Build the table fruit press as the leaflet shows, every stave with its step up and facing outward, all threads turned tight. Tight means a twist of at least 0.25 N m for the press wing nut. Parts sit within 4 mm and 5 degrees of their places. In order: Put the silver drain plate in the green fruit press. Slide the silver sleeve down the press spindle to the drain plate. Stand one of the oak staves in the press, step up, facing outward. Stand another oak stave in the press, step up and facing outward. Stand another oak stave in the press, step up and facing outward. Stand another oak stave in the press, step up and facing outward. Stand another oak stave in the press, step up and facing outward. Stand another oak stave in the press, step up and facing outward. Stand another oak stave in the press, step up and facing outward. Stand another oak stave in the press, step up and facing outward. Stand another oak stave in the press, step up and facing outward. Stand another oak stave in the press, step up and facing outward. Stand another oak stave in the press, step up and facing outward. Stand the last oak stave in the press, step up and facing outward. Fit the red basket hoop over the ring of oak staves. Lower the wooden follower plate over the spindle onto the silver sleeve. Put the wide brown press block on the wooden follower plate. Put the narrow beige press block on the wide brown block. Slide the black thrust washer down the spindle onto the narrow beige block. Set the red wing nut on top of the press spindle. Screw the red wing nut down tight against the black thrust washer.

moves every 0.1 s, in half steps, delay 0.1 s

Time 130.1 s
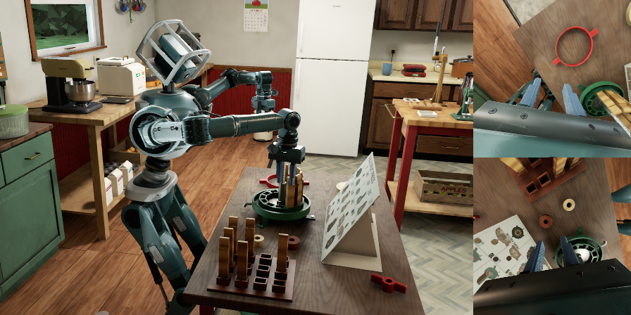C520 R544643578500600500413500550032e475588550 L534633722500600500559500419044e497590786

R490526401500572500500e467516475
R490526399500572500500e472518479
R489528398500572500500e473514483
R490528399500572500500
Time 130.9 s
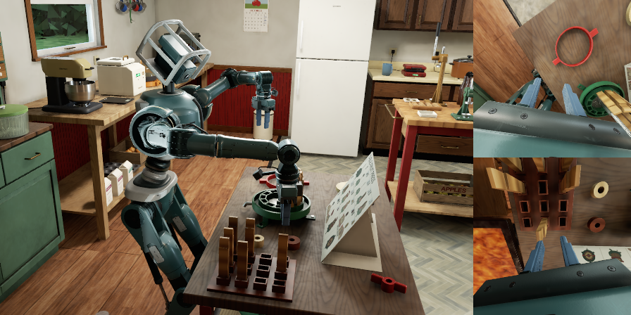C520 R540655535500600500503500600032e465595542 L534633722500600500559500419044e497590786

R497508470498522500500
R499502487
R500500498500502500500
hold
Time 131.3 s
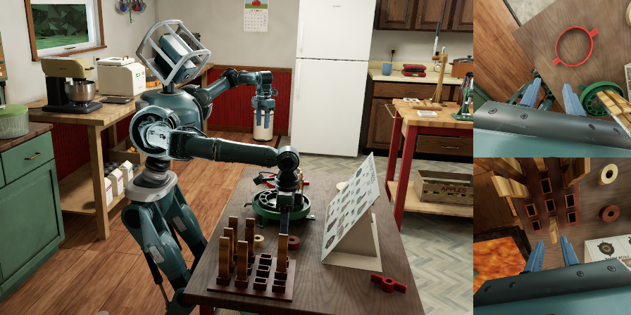C520 R539657529500600500518500598032e465597542 L534633722500600500559500419044e497590786

hold
hold
R500506502
R499512504
R497524503
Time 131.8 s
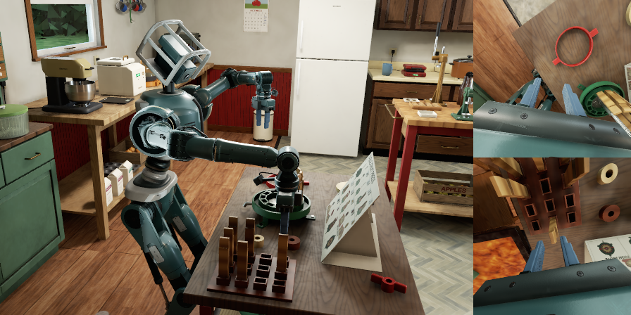C520 R539658530500600500518500598032e465597542 L534633722500600500559500419044e497590786

R497532505
R497536503
R500534502
R500526500
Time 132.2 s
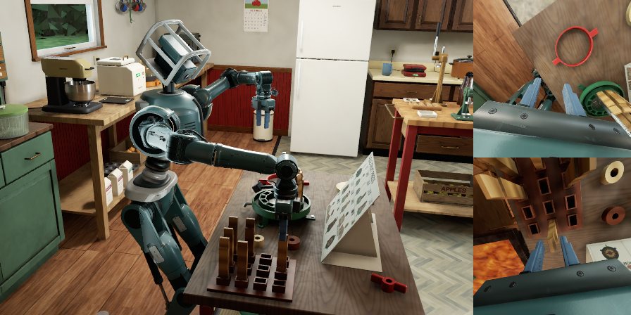C520 R539665531500600500518500598032e465599542 L534633722500600500559500419044e497590786

R500514500500500500468
R500506500
hold
hold
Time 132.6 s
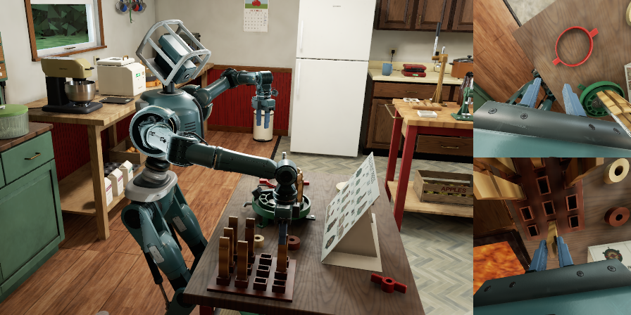C520 R539668531500600500519500598015e465601542 L534633722500600500559500419044e497590786

hold
hold
R500496500
R500486500
R500470500
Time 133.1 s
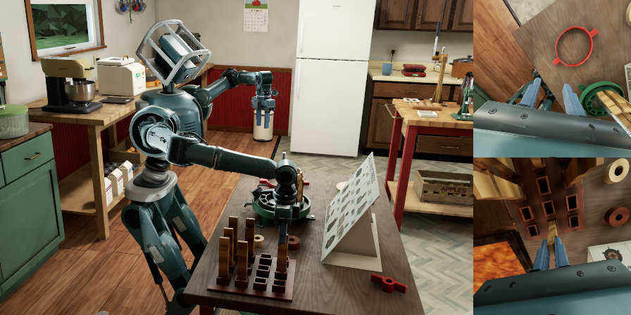C520 R539667531500600500518500598011e465601542 L534633722500600500559500419044e497590786

R499446504
R498428510
R488432532500496498500e481470495
R478448556500492498500e469476490
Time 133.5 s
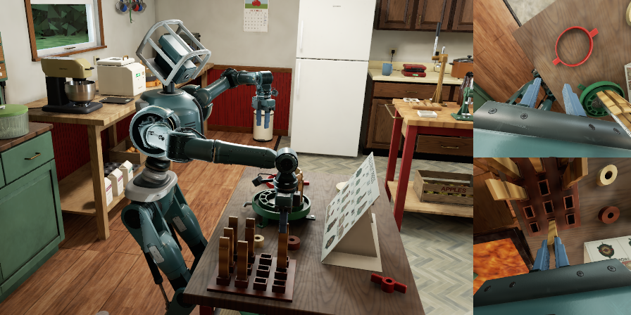C520 R539657532500600500518500598011e464597542 L534633722500600500559500419044e497590786

R469468581501490496500e458482487
R466482601501488496500e462492488
R466488611501486496500e473498491
R471488616501486496500e484494496
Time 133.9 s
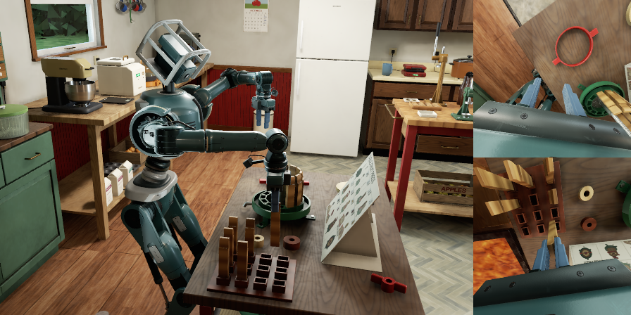C520 R533648548503600499511500599011e456593539 L534633722500600500559500419044e497590786

R475488615501486494500e500490502
R478486618501486494500e511486507
R483488617501486496500e524482512
R489488619501486496500e536478519
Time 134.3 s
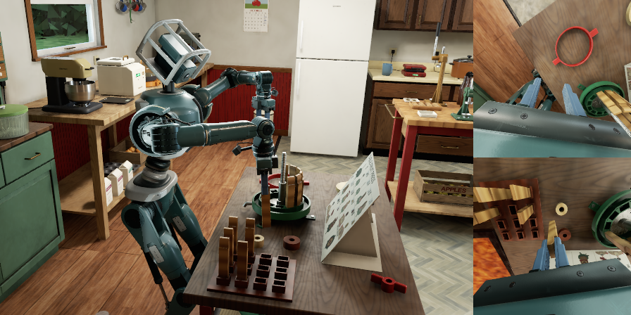C520 R527645573507600499500501600011e455591539 L534633722500600500559500419044e497590786

R495486618501486494500e547474526
R499486617501486494500e555472535
R503488618501486494500e562470542
R508488617501486494500e565470552
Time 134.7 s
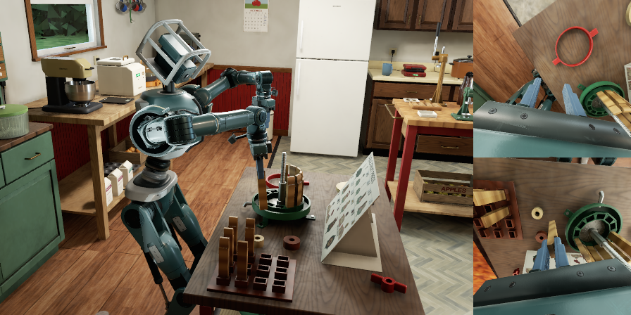C520 R525643598511599500490501599011e465585545 L534633722500600500559500419044e497590786

R512488616501486496500e568470558
R516492615503486495500e570476567
R523502613503486495500e568484573
R528512610501486494500
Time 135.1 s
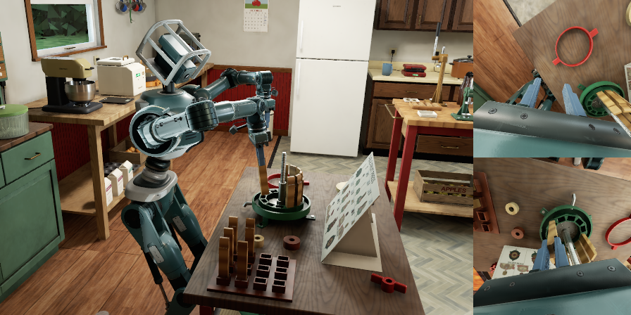C520 R527641624515599503479501598011e480579558 L534633722500600500559500419044e497590786

R529522606501486494500
R529528596501488494500
R523522572501492496500
R515514545501494496500
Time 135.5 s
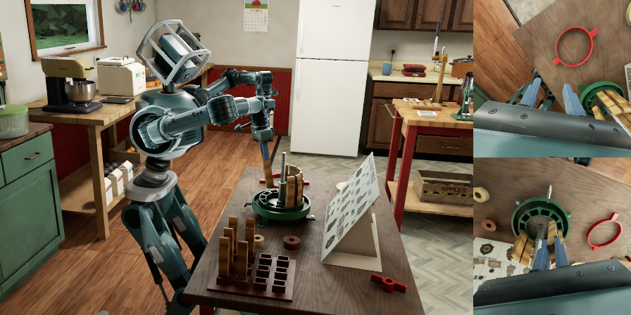C520 R533645647518598505470501595011e494579575 L534633722500600500559500419044e497590786

R507506520
hold
hold
hold
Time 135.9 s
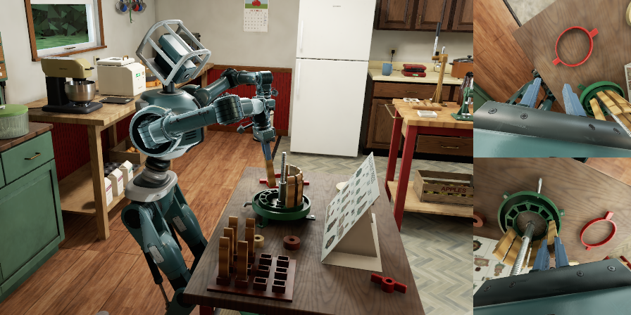C520 R535647653520598506467501594011e497580581 L534633722500600500559500419044e497590786

hold
R503502497
R508506494502500500500
R511510490
R511512488501500502500
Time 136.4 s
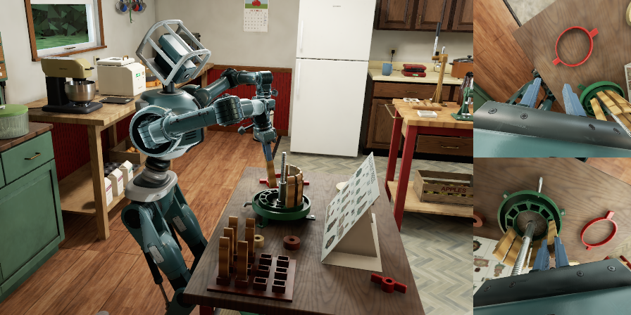C520 R536648653519598507467500594011e497581580 L534633722500600500559500419044e497590786

R510512492
R505512495
R500512498
R498508500
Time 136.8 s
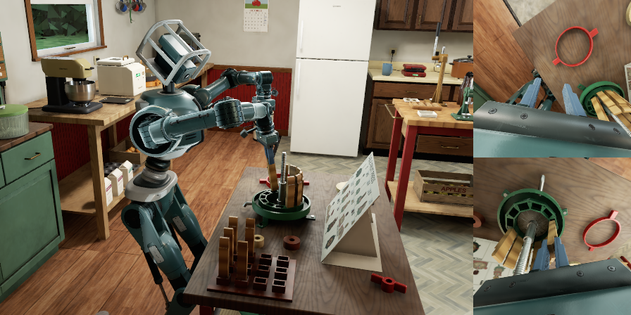C520 R538651651518598507467499594011e497583579 L534633722500600500559500419044e497590786

R498506500
R498504500500500502500
R504502501498502508500
R512504503495502513500
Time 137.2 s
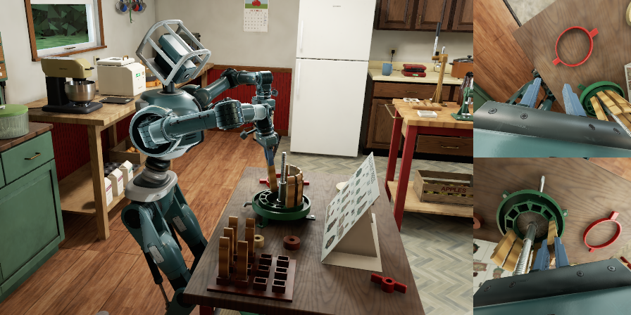C520 R537652651517598507467499594011e498583579 L534633722500600500559500419044e497590786

R517506504494500515500
R517508504494500515500
R516506504495500513500
R514508503496500509500
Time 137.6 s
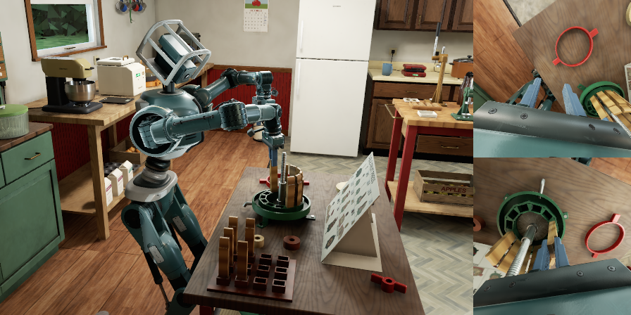C520 R541653652505600504468498595011e501586584 L534633722500600500559500419044e497590786

R512510503496500507500
R510514502497500505500
R506518501
R502520499
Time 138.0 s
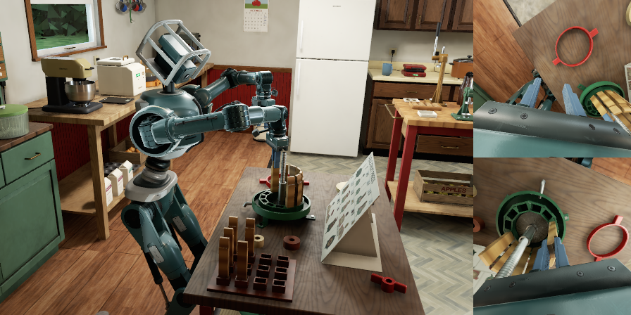C520 R543656653499600502468498595011e503588589 L534633722500600500559500419044e497590786

R502516499
R502510499
hold
hold
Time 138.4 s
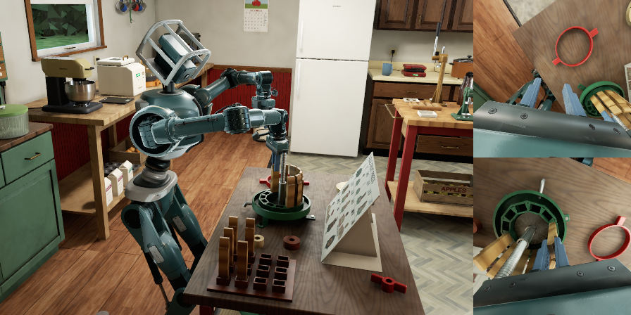C520 R543658653499600502468498595011e504590589 L534633722500600500559500419044e497590786

hold
R502502499498500500521
Re499492504
hold
R500498502500500498500
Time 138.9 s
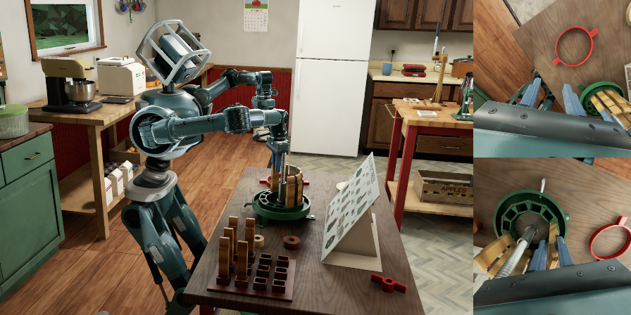C520 R543659653499600501468499595025e504590589 L534633722500600500559500419044e497590786

hold
hold
R500496500
R500486500
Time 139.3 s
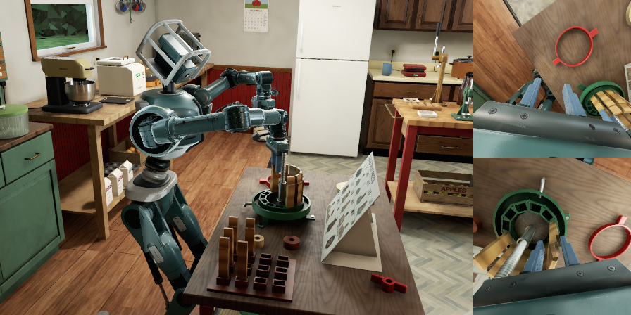C520 R543659653500600501468499595032e504589589 L534633722500600500559500419044e497590786

R497474497
R494462492
R484462475500504500500
R467474450500508500500
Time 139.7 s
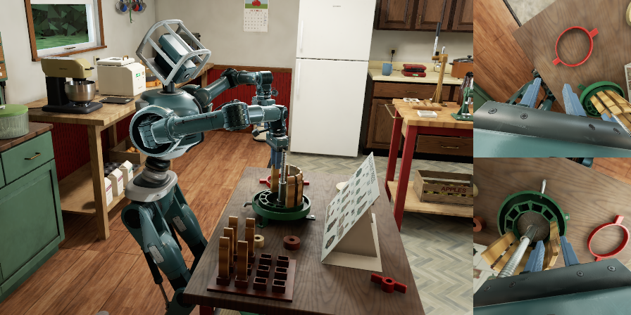C520 R543653652500600501468499595032e503587588 L534633722500600500559500419044e497590786

R455488427500508502500
R447498408500510502500
R445506400500512500500
R445508398500512500500
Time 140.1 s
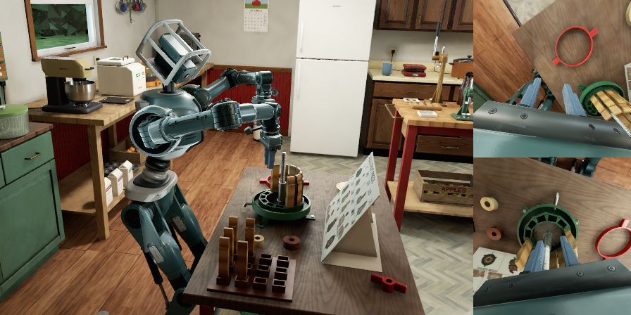C520 R534650637500600501474499596032e494584573 L534633722500600500559500419044e497590786

R450508397500512502500e426504415
R452508395500512502500e421508422
R456508394500512502500e415516427
R459508393500512502500e411524434
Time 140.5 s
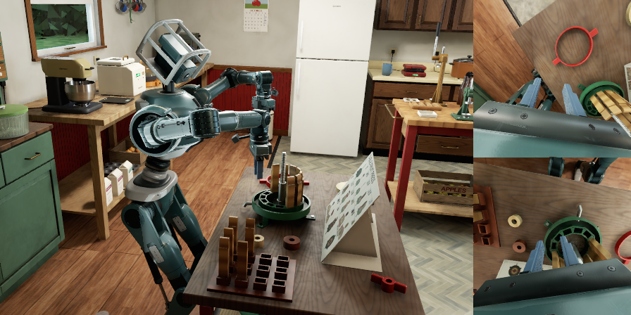C520 R523651614500600501483499599032e478585553 L534633722500600500559500419044e497590787

R464508390500512500500e407528442
R466508388500512500500
R472508390498512501500
R476508389498512501500
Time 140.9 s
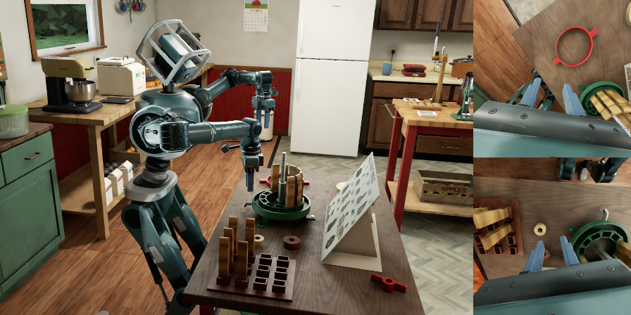C520 R515653590501600502492498600032e457591540 L534633722500600500559500419044e497590786

R479508385498512500500
R482508384498514500500
R486508385500514502500
R490506384500512502500
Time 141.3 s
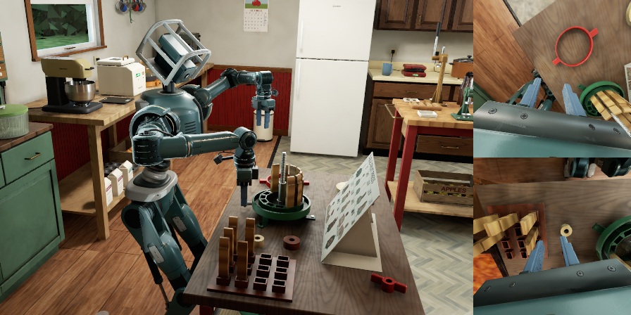C520 R510655565501600501502499600032e440599535 L534633722500600500559500419044e497590787

R494506383498512500500
R498508384498512500500
R502508387498510500500e496498501
R503506389498510500500
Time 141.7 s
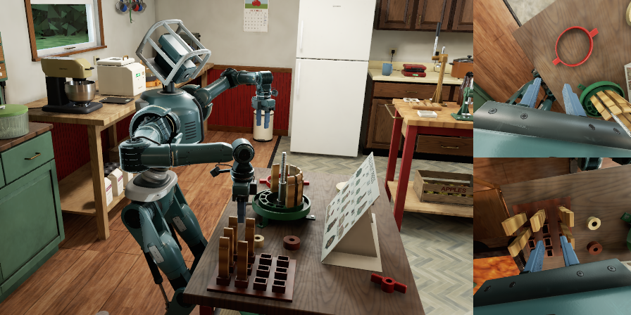C520 R508656540500600501511499599032e433603534 L534633722500600500559500419044e497590787

R504504408498510500500
R503504437498508500500
R502500466
R503498488
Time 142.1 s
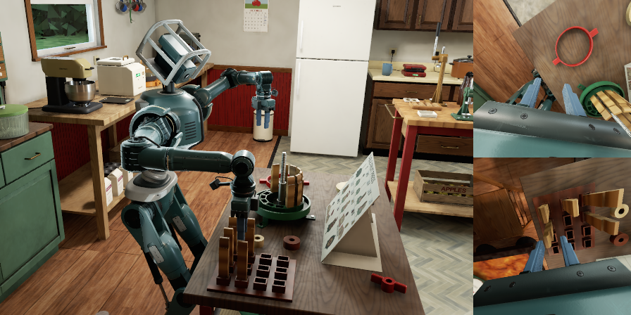C520 R509657521500600501518499598032e434602534 L534633722500600500559500419044e497590786

R502500499
hold
hold
R500500500
hold
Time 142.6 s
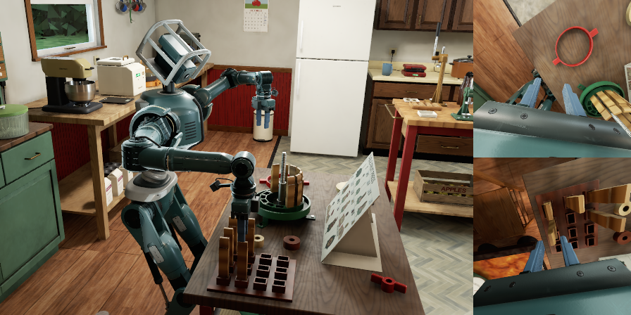C520 R509657519500600500518500598032e435602534 L534633722500600500559500419044e497590786

hold
R500504500500500502500
R500510500
R500522500
R500530500498500501500
R500532500
